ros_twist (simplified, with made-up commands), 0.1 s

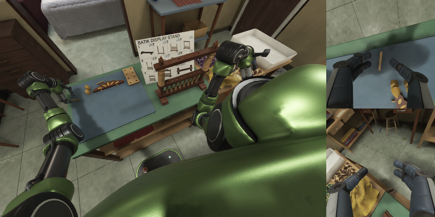R 273 -617 280, -46 -60 -65, -62 75 -25, 58, tips 0 -38 145, 12 37 147, -12 37 147. L 757 363 44, -6 2 -100, 94 -33 -6, 41, tips 0 29 146, 12 -29 147, -12 -29 147. Base. Head -26 61. Camera 93 -29 673, 43 -21 -88, -43 -90 0

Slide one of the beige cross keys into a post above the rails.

right_twist: {linear: {x: 0.000, y: 0.000, z: 0.000}, angular: {x: 0.00, y: 0.00, z: 0.00}}
right_gripper: {position: 0.059}
right_thumb: {thumb_x: 0.000, thumb_y: 0.000, thumb_z: 0.000}
right_index: {index_x: 0.000, index_y: 0.000, index_z: 0.000}
right_middle: {middle_x: 0.000, middle_y: 0.000, middle_z: 0.000}
left_twist: {linear: {x: -0.007, y: 0.002, z: -0.026}, angular: {x: 0.00, y: 0.00, z: 0.00}}
left_gripper: {position: 0.032}
left_thumb: {thumb_x: 0.000, thumb_y: -0.017, thumb_z: 0.000}
left_index: {index_x: 0.000, index_y: 0.000, index_z: 0.000}
left_middle: {middle_x: 0.000, middle_y: 0.016, middle_z: 0.000}
cmd_vel: {linear: {x: 0.000, y: 0.000}, angular: {z: 0.00}}
head: {pan: 0.00, tilt: 0.00}
